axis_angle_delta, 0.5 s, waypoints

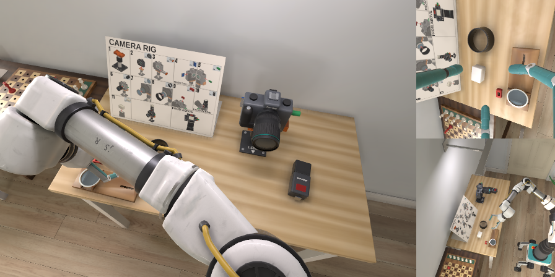R 634 7 214, 45 5 -89, -79 49 -37, 85, tips 0 -49 200, 42 25 200, -43 24 200. Base. Camera 392 -295 767, 52 9 -85, 22 -98 2

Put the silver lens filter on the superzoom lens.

position: -3.0 12.3 -13.0; rotation: -0.16 0.95 0.28 27.7; thumb: 0.0 0.1 0.0; index: 0.0 0.0 0.0; middle: 0.0 0.1 0.1
